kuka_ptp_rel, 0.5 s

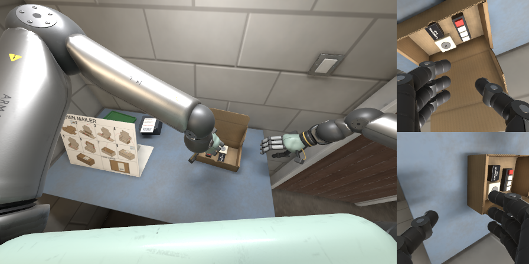R joints 96 90 -110 115 -55 18 43, 420 -358 154, 15 51 -85, 23 81 53, 65, tips 0 -42 145, 23 41 147, 0 41 147, -23 41 146. L joints 112 4 -110 125 -64 -27 72, 449 -76 223, 50 -25 -83, 68 70 20, 31, tips 0 26 145, 23 -24 147, 0 -24 147, -23 -24 147. Torso joints 786. Base. Head -3 52. Camera 129 -7 705, 61 -3 -79, -5 -100 0

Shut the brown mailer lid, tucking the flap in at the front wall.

R: PTP_REL {A1 -0.18, A2 -0.34, A3 -0.17, A4 -0.71, A5 0.51, A6 0.69, A7 -0.18}
R: GRIP(67.8)
R: SET_thumb({thumb_x 0.0, thumb_y -0.9, thumb_z 0.0})
R: SET_index({index_x 0.0, index_y 1.6, index_z 0.0})
R: SET_middle({middle_x 0.0, middle_y 1.6, middle_z 0.0})
R: SET_ring({ring_x 0.0, ring_y 1.6, ring_z 0.0})
L: PTP_REL {A1 1.53, A2 2.90, A3 -0.31, A4 0.17, A5 9.09, A6 -3.84, A7 -23.98}
L: GRIP(31.3)
